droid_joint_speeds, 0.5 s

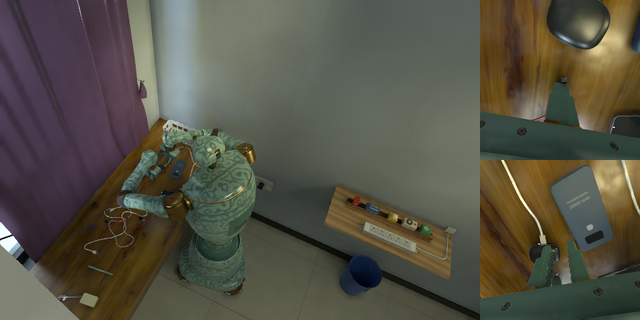R joints 73 16 -67 94 109 -125 10, 492 -31 335, -2 8 -100, -97 -24 0, 22. L joints 74 26 -78 95 102 -111 28, 497 102 275, 0 0 -100, -96 -27 0, 0. Torso joints 247. Base. Camera -570 743 2120, 35 -50 -80, -71 -69 12

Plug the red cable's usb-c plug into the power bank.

[0.00, 0.00, 0.00, 0.00, 0.00, 0.00, 0.00, 0.80, -0.01, -0.01, 0.00, -0.03, -0.02, 0.01, -0.03, 1.00, 0.000, 0.000, 0.000, 0.000]
